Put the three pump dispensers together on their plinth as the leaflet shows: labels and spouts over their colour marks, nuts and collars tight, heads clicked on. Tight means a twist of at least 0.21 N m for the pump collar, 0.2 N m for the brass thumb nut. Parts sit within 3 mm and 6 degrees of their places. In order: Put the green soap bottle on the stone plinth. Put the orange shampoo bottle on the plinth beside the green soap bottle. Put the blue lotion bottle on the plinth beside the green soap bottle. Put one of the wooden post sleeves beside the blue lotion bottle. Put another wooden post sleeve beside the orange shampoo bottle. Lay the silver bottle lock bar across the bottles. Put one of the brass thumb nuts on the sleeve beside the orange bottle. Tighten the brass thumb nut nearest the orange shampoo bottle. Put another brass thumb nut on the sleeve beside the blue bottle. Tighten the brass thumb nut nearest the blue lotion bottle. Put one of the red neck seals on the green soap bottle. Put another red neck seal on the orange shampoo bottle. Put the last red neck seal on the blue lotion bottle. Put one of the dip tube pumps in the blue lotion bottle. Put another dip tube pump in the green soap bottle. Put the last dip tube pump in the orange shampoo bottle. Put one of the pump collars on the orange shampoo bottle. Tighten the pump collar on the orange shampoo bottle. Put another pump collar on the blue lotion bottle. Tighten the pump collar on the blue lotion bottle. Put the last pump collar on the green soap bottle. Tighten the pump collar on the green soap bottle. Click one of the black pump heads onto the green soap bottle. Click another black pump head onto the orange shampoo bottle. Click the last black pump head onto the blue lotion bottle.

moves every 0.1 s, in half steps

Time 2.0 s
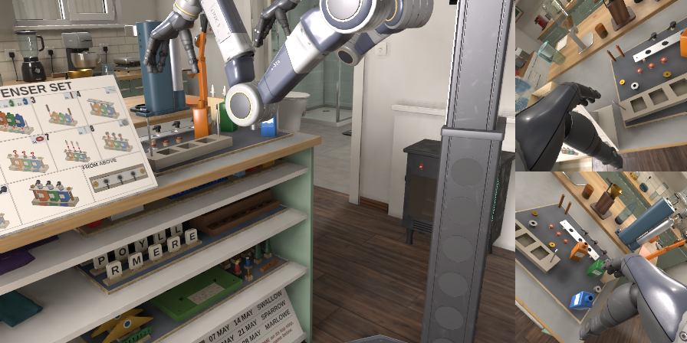C519 R511514594500600500413500550096t515488623i521606624m504606625r487607622l472604602e577520611 L448525523500600500587500450096t515512623i521394624m504394625r487393622l472396602e495541485

R502498498 L502498498
B503500497
B512499489
B523498478
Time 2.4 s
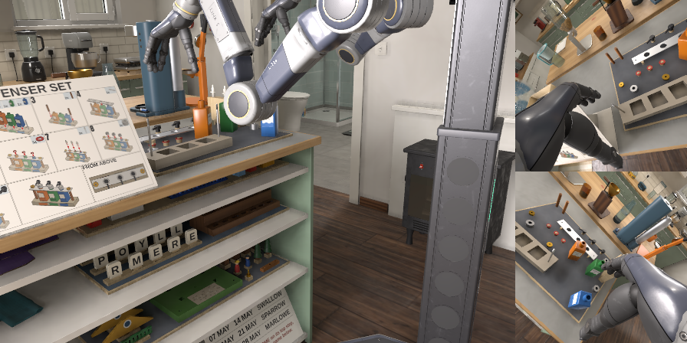C519 R512514596500600500414500552096t515488623i521606624m504606625r487607622l472604602e576520612 L447524527500600500586501448096t515512623i521394624m504394625r487393622l472396602e493541487

B534498467
B541497460
B546496456
B547496455
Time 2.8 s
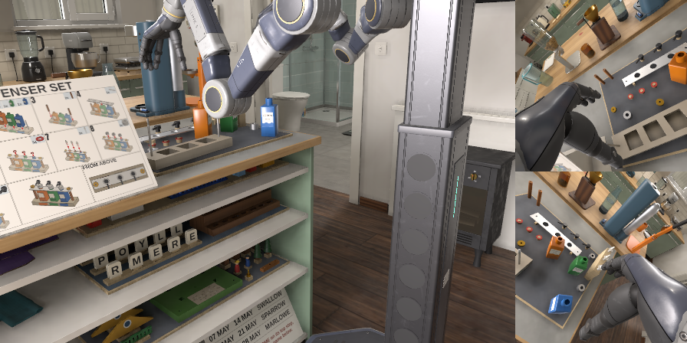C519 R509515617500600500421501562096t515488623i521606624m504606625r487607622l472604602e577520623 L436525556500600500578500438096t515512623i521394624m504394625r487393622l472396602e480541508

B545497457
B539497462
B531497469
B521498479
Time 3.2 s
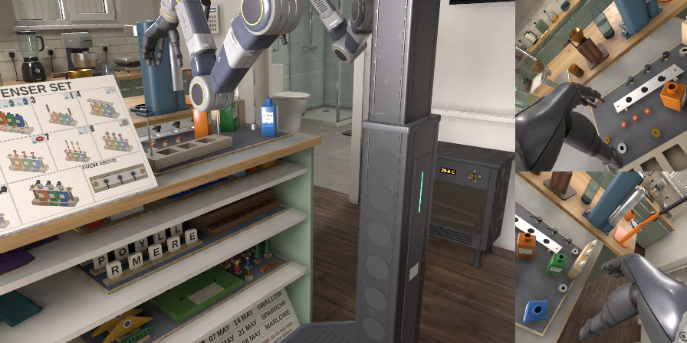C519 R511514634500600499429501570096t515488623i521606624m504606625r487607622l472604602e579520633 L432525581500600500571500430096t515512623i521394624m504394625r487393622l472396602e469541530

B510499490
L503498492
hold
hold
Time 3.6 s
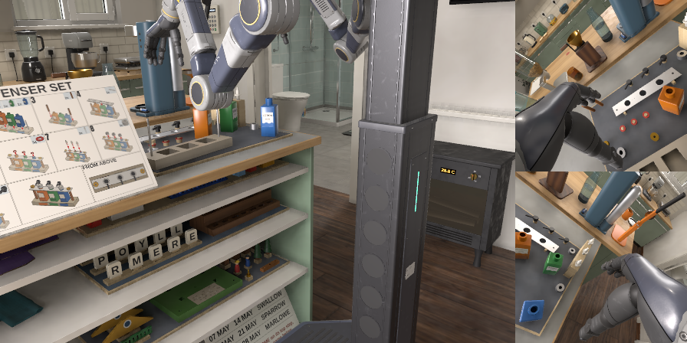C519 R512514634500600500429500571096t515488623i521606624m504606625r487607622l472604602e579520634 L433525582500600500571500429096t515512623i521394624m504394625r487393622l472396602e468542534

hold
hold
hold
hold
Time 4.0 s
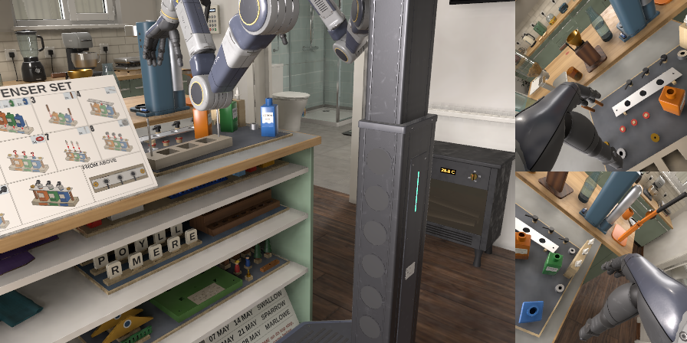C519 R511514635500600500429501571096t515488623i521606624m504606625r487607622l472604602e579520634 L432525583500600500571500429096t515512623i521394624m504394625r487393622l472396602e468541534

hold
hold
hold
hold
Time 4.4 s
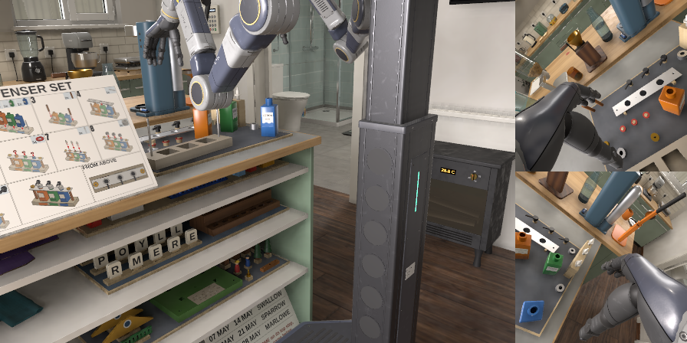C519 R512514634500600500429500571096t515488623i521606624m504606625r487607622l472604602e579520634 L432525583500600500571500429096t515512623i521394624m504394625r487393622l472396602e468541534

Ri501500500m501500500r500484501l500495502
Ri502500500r500456492l502471507
Rm502500500r502437465l506442492
Ri502500500r503451448l507441464
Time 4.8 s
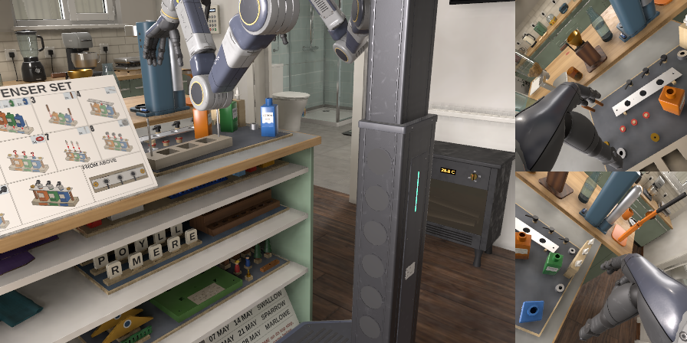C519 R512514634500600500429500571096t515488623i523605624m505606625r488550602l475559605e579520634 L432525583500600500571500429096t515512623i521394624m504394625r487393622l472396602e468541534

Rr502477456l505465455
Rr501496479l501491465
Rr500500495l500500488
Rt500502501i500496501m500498500r500501496l501501494
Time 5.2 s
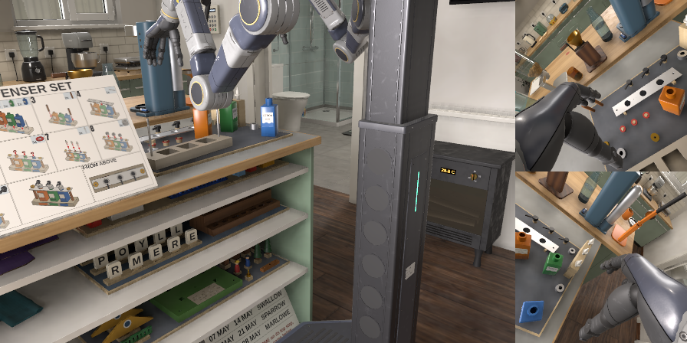C519 R512514634500600500429500571096t515488623i524605624m506606625r490540570l478538562e579520634 L432525583500600500571500429096t515512623i521394624m504394625r487393622l472396602e468541534

R496504496500502500500t500510501i500486501m500489500 L501498486500502500500e524502518
R488510497500504500500t500511501i500486501m500488500e502496502 L499496470502504500500e565498548
R480518498500508500500t500513501i500489500m500488500r500500499e506488503 L502498454500508500500e595488569
R476524500500510500500t500512500i500490500m500488500e507486505 L504500439498510502500e593472569
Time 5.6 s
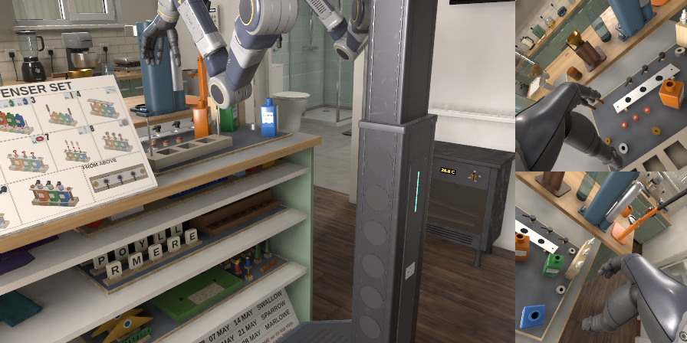C519 R508517634500600499432501573076t515501625i524590626m506593625r490540566l479539559e580519635 L432525576500600501568500426096t515512623i521394624m504394625r487393622l472396602e480541542

R472530501500512500500t500513500i500489500m500488500e505484506 L503502431498510502500e578460561
R460538500502516500500t500512500i500489500m500488500e499478506 L500500418500512500500e564436562
R445550497502520502500t500512500i500489500m500488500e487474507 L498500400498516500500e551408565
R438556498500522502500t500510500i500495500m500493500e475476506 L499502390498518500500e526388560
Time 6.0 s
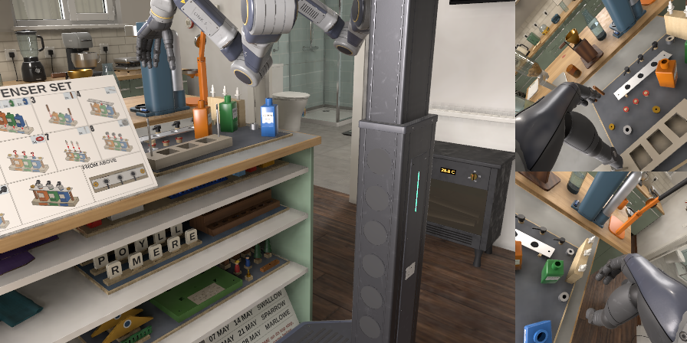C519 R500526635501600500441500580050t515514625i524578626m506580625r490540566l479539559e579514636 L432525560500600501561501421096t515512623i521394624m504394625r487393622l472396602e495527556

R438558500500522500500t500502500i500496500m500495500e458490500 L501502389498518500500e499376548
R440556500502522500500t500502500i500498500m500497500e447508493 L502500393498518500500e473372533
R440558500502524502500i500497500m500498500e443516487 L500500398498516500500e451378517
R440558500500524502500t500508499i500495499m500496499r500500498l500500499 L500500418498512500500e452406499
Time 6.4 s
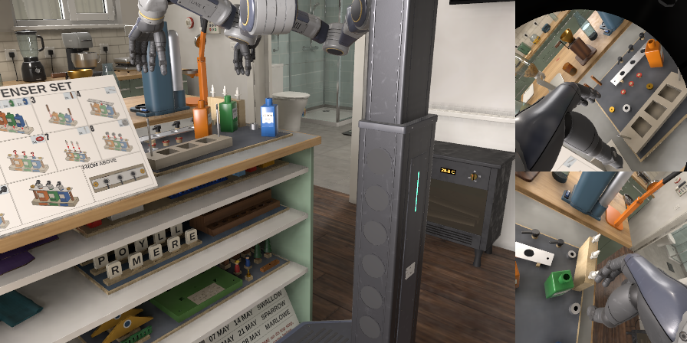C519 R485540636500600500458500591040t515519625i524573626m506574625r490540566l479539559e568514635 L433526535500600501550500413096t515512623i521394624m504394625r487393622l472396602e490501563

R440556500500522502500t500501500i500499500m500499500r500500499l500499500 L501498446498510500500e463440495
R446552499502520500500t500501500i500501500r500500501 L501496470e482466496
R452548501502518500500t500498500r500500501l500500501 Le494490499
R466532501500514502500
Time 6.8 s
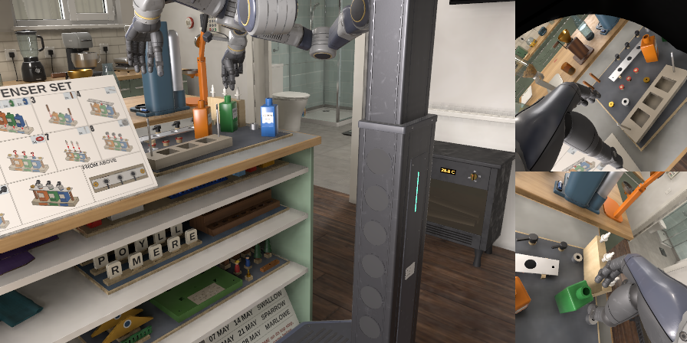C519 R473552636501600500471500596037t515521624i524573626m506573625r490540566l479539560e556517631 L432526530500600500547500412096t515512623i521394624m504394625r487393622l472396602e485492562

R480520500500508502500
R492510499
R500502498500502500500
R502498498 L502500498
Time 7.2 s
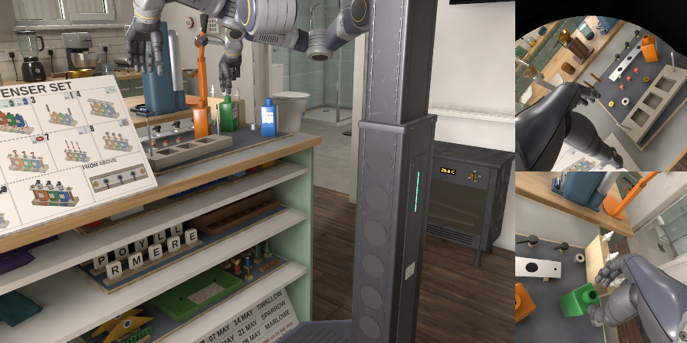C519 R471554637500600500474500597038t515520624i524573626m506573625r490540566l479539560e553518630 L433526530500600500547500412096t515512623i521394624m504394625r487393622l472396602e485492562

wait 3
L502498498
R504496498 L502498496
hold
hold
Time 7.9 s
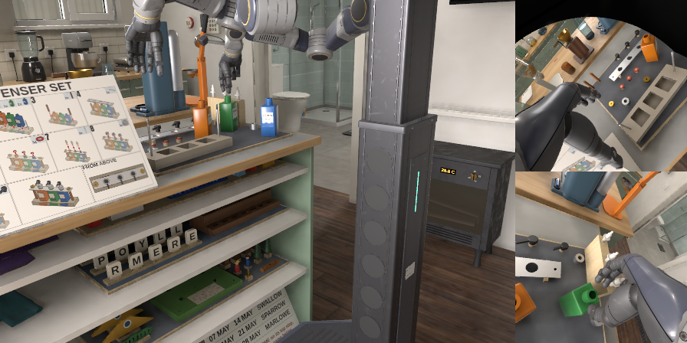C519 R471553636500600500474500597038t515520624i524573626m506573625r490540566l479539560e553518630 L432526530500600500547500412096t515512623i521394624m504394625r487393622l472396602e485492562

L502498498
hold
R502502498t500501500i500499500m500499500
R500510498t500506499i500497499m500497499r500500499l500500499
R500518500t500501500i500499500m500499500r500500499l501500500
R502522500t500506499i500497499m500497499l500500499
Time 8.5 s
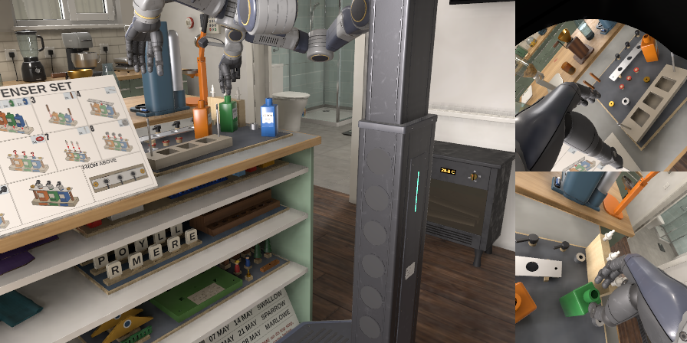C519 R471555637500600500474500597032t515524624i524571625m506571625r490540566l479539559e553519630 L432526530500600500547500412096t515512623i521394624m504394625r487393622l472396602e485492562

R502522500t500503501i500496501m500496501r500500501l500500501
R502520498t500502500i500499500m500499500r500501500l500499500
R502516498502500502500t500498501m500500501r500500501l500500501
Rt500502500i500498500m500498500r500500499
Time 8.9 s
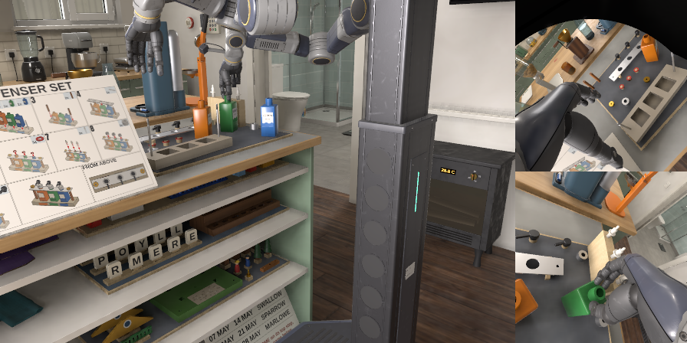C519 R471560637500600500474500597029t515526624i524569625m506569625r490540566l479539560e554522629 L432526530500600500547500412096t515512623i521394624m504394625r487393622l472396602e485492562

Rt500507499i499495499m500495499r500500498l500501498
Rt500501500i499500500m500499500r500500499l501500500
Rt500505499i500498499m500497499l501500499
Rt500502501i501497501m500496501r500500501l500500501
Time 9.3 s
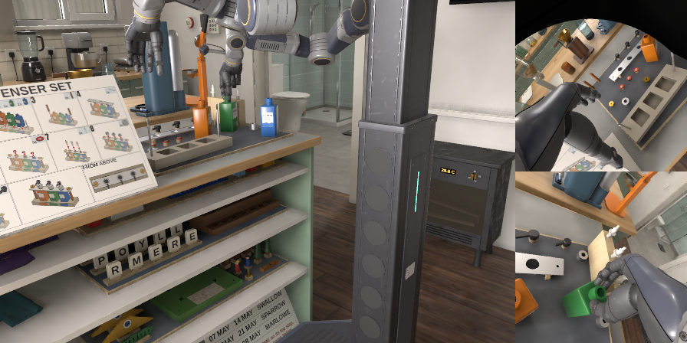C519 R471560637500600501474499597022t515530624i523567625m506566625r490540565l479539559e554522629 L432526530500600500547500412096t515512623i521394624m504394625r487393622l472396602e485492562

Ri501497500r500500501
Rt500498500i500497500m500499500
Ri500495500m500501500
hold
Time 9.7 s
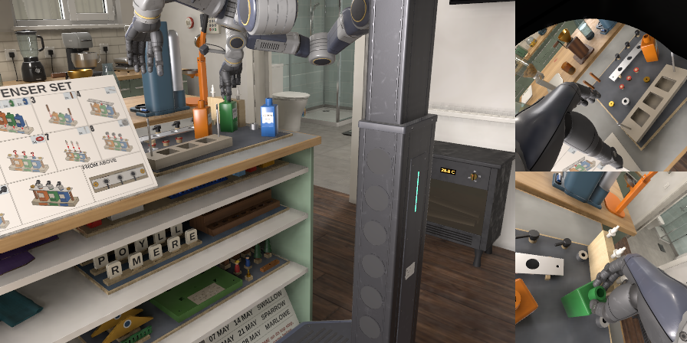C519 R471560637500600501474499597020t515528624i524562625m506564626r490540566l478539560e554522629 L432526530500600500547500412096t515512623i521394624m504394625r487393622l472396602e485492562

Rt500499500i500496500
Rt500504499i499500499m500498499
Rt500508499i499499499m500496498r500500497l501500498
hold
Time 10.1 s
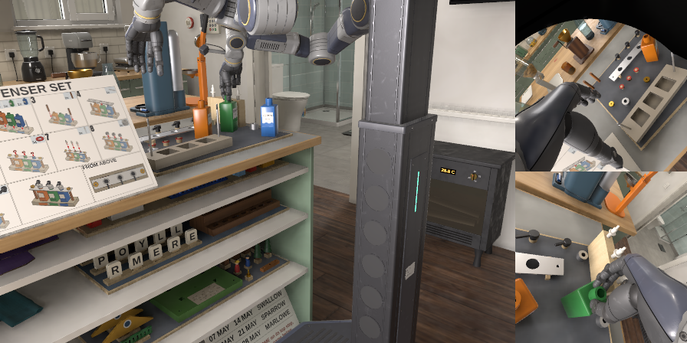C519 R471560637500600501474499597018t515530624i524562625m506563625r490540565l479539559e554522629 L432526530500600500547500412096t515512623i521394624m504394625r487393622l472396602e485492562

Ri500497499m500497499r500500497l501500497
Rt501506499i499496499m500496499r500500497
Rt501508498i499495499r500500497l501500498
Rr500500497l501500498
Rt501509497i500494498m500495498r500500497l500500498
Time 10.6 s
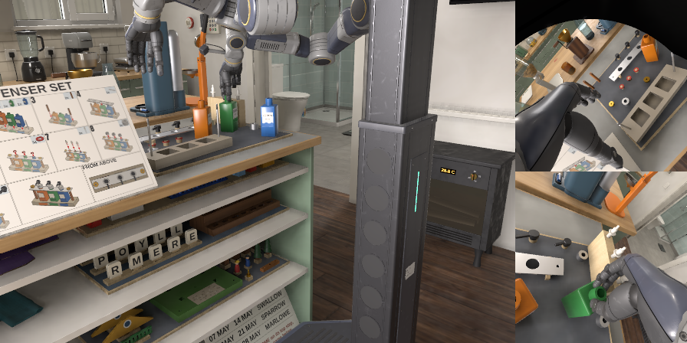C519 R471560637500600501474499597017t515531624i523561625m506563625r490540561l479539556e554522629 L432526530500600500547500412096t515512623i521394624m504394625r487393622l472396602e485492562

R502492498t501510497m500494498l500500498
R502478498i499494498r500501497l500500498
R500454496500496500500l500501498e493474509
R497424486500486500500t501511497l500501498e491460513
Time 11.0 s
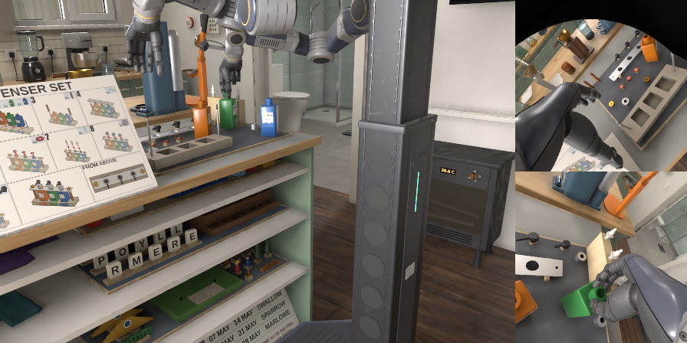C519 R471556636500600500473500596016t515530624i524560625m506562625r490541558l479540553e553519630 L432526530500600500547499412096t515512623i521394624m504394625r487393622l472396602e485492562

R494410478500478500500r499501499e491458511
R493418469500470500500t501513497m500494498l500501499e493462509
R490432463500464500500t501514496i499493498m500493497r499501499e497468508
R490446463500462500500r500501499l500501499e499476506
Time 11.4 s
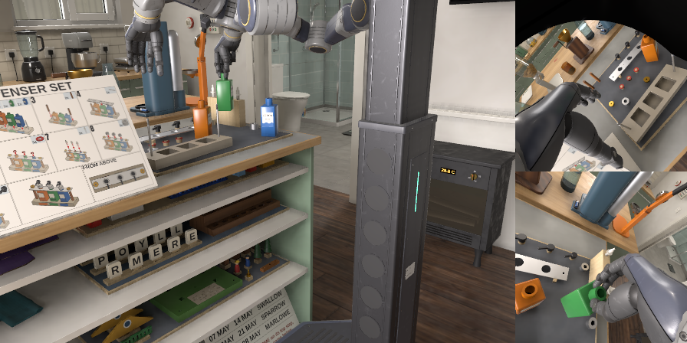C519 R469538630500600501453499588016t515531624i524561625m506562625r490542557l478541552e552511632 L432526530500600500547500412096t515512623i521394624m504394625r487393622l472396602e485492562

R490458463500464500500r500502499e500484504
R488466463500464500500e498486502
R488472463500462500500
R488474461498462500500
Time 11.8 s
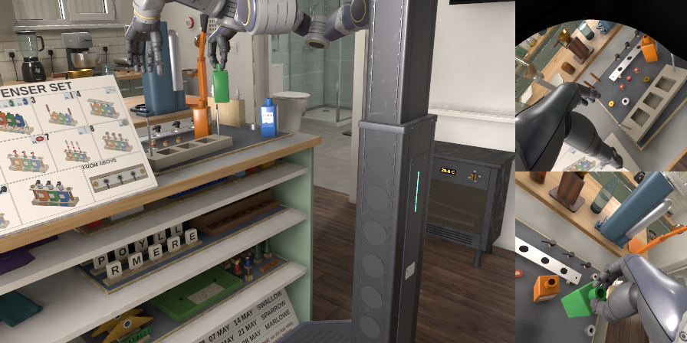C519 R466531623500600501430499572016t515531624i524560625m506562625r490543556l478542551e552508633 L432526530500600500547500412096t515512623i521394624m504394625r487393622l472396602e485492562

R490476463498462500500
R490480461500462500500
R490484463500462500500
R490486463500462500500
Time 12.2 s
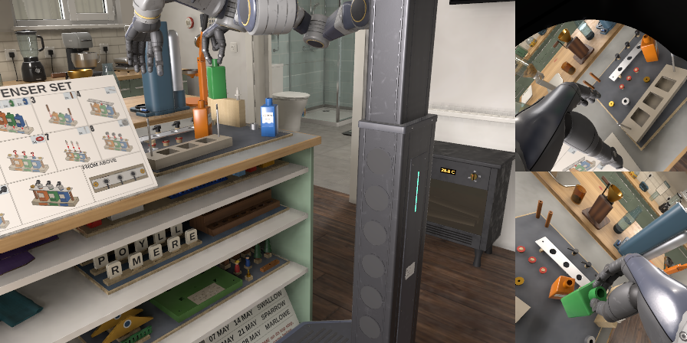C519 R464527615500600500413500549016t515531624i524560625m506562625r490543556l478542551e552507633 L432526530500600500547500412096t515512623i521394624m504394625r487393622l472396602e485492562

R488486463500464502500e498496500
R488488461500464500500
R490492463500462500500
R490492463498462500500
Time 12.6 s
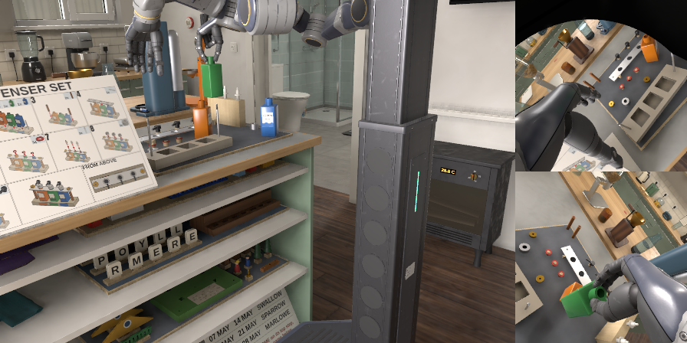C519 R461524607500600501402500522016t515531624i524560625m506562625r490543556l478542551e550507632 L432526530500600500547500412096t515512623i521394624m504394625r487393622l472396602e485492562

R490494463498462500500
R490496463500462500500
R490498463500464500500
R488496461500464500500
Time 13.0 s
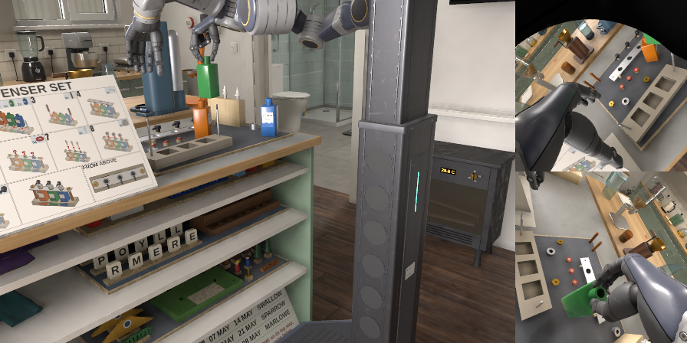C519 R458524599500600500400500494016t515531624i524560625m506562625r490543556l478542551e547508630 L432526530500600500547500412096t515512623i521394624m504394625r487393622l472396602e485492562

R490498461500462502500e483500492
R490500463498462502500e481500490
R491502465498464500500i499494498e479500488
R490504463500462500500
